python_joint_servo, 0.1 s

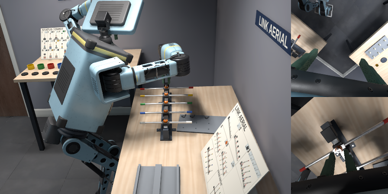R joints 123 13 -93 94 93 -87 -140, 481 -4 887, 0 -1 -100, 65 -76 0, 24. L joints 43 116 25 126 135 -103 44, 290 356 1136, 0 0 -100, 0 100 0, 110. Torso joints 365. Base. Camera -296 -1437 1628, 36 81 -46, 90 -43 -7
right.servo_j([2.144, 0.235, -1.630, 1.643, 1.615, -1.526, -2.445])
right.gripper.move(0.024)
left.servo_j([0.757, 2.031, 0.438, 2.193, 2.352, -1.790, 0.764])
left.gripper.move(0.110)
torso.move(0.365)
base.move(0.000, 0.000, 0.000)

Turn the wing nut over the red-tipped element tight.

pass
